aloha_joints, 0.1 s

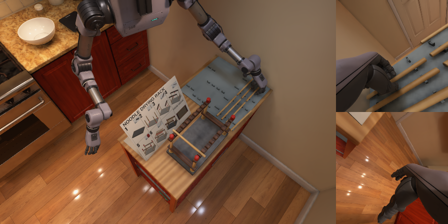R joints -17 23 97 -5 -69 0, 300 -495 46, -40 -46 -79, 91 -8 -41, 96, tips 15 -12 123, 26 105 124, 5 106 125, -16 106 122, -40 102 103. L joints 9 34 59 36 -36 0, 468 599 30, 0 0 -100, -95 -30 0, 17, tips 15 -31 124, 22 -63 125, 5 -62 125, -11 -40 66, -27 -38 59. Torso joints 692. Base. Camera 933 -335 1204, -44 25 -86, 48 88 0
[0.158, 0.599, 1.022, 0.622, -0.630, -0.003, 0.17, 0.015, -0.031, 0.124, 0.022, -0.063, 0.125, 0.005, -0.062, 0.125, -0.011, -0.040, 0.066, -0.027, -0.038, 0.059, -0.297, 0.402, 1.700, -0.092, -1.203, 0.005, 1.00, 0.015, -0.012, 0.123, 0.026, 0.105, 0.124, 0.005, 0.106, 0.125, -0.016, 0.106, 0.122, -0.040, 0.102, 0.103, 0.692, 0.000, 0.000, 0.000]

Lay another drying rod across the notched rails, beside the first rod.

[0.162, 0.594, 1.012, 0.620, -0.623, -0.008, 0.17, 0.015, -0.032, 0.124, 0.022, -0.062, 0.125, 0.005, -0.062, 0.125, -0.012, -0.040, 0.066, -0.027, -0.038, 0.059, -0.297, 0.402, 1.700, -0.091, -1.203, 0.005, 1.00, 0.015, -0.012, 0.123, 0.026, 0.105, 0.124, 0.005, 0.106, 0.125, -0.016, 0.106, 0.122, -0.040, 0.102, 0.103, 0.692, 0.000, 0.000, 0.000]
